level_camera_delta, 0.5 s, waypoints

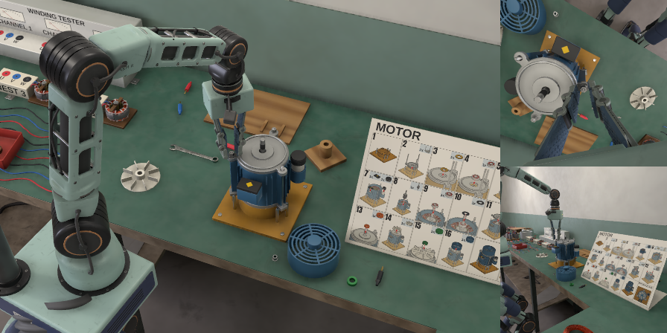R -67 1152 1149, 0 100 0, -94 0 -33, 20. Camera 1358, -2 73 69, 100 2 0

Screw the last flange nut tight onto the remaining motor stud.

R518478471500472500501
